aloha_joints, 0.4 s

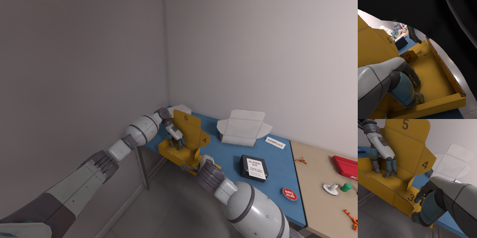R joints 43 27 -58 123 1 -92 78, 577 14 933, 17 16 -97, 97 -23 13, 30, tips 22 33 153, 30 83 155, 5 84 155. L joints 61 29 -39 65 82 -92 -81, 751 209 904, 0 1 -100, 20 98 1, 28, tips 21 -34 153, 30 -82 155, 6 -83 154. Torso joints 547. Base. Head 15 33. Camera 141 22 1547, 81 22 -54, 26 -97 0
[1.065, 0.500, -0.672, 1.134, 1.438, -1.607, -1.418, 0.24, 0.021, -0.034, 0.153, 0.030, -0.082, 0.155, 0.006, -0.083, 0.154, 0.749, 0.480, -1.011, 2.143, 0.022, -1.612, 1.362, 0.25, 0.022, 0.033, 0.153, 0.030, 0.083, 0.155, 0.005, 0.084, 0.155, 0.547, 0.000, 0.000, 0.000, 0.260, 0.575]

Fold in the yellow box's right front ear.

[1.064, 0.495, -0.676, 1.122, 1.435, -1.604, -1.425, 0.29, 0.020, -0.033, 0.153, 0.030, -0.093, 0.156, 0.006, -0.082, 0.155, 0.781, 0.406, -1.021, 2.088, 0.023, -1.660, 1.342, 0.26, 0.022, 0.033, 0.153, 0.029, 0.083, 0.155, 0.005, 0.084, 0.155, 0.546, 0.000, 0.000, 0.000, 0.261, 0.575]
